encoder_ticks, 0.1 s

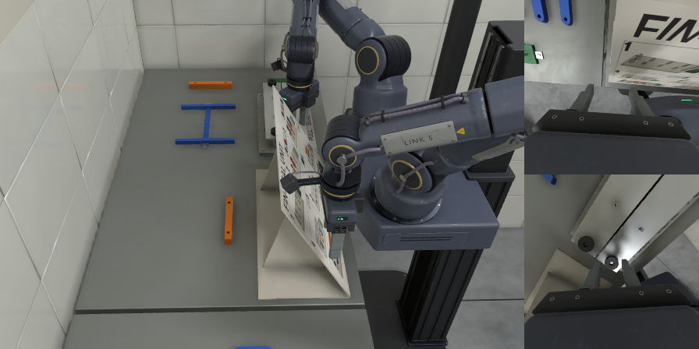R joints 53 56 82 141 -76 79 128, 273 -172 951, 0 0 -100, -71 -70 0, 36. L joints -48 -22 -55 132 -42 66 14, 252 327 1043, 0 0 -100, 0 -100 0, 65. Torso joints 581. Base. Camera 405 976 1759, -2 -76 -65, -100 3 0
2648,2685,2978,3653,1189,2948,3500,36,1504,1798,1423,3549,1570,2800,2209,65,581,0,0,2048

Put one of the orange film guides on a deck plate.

2718,2662,3044,3614,1236,2980,3367,36,1503,1800,1420,3550,1569,2796,2209,65,582,0,0,2048
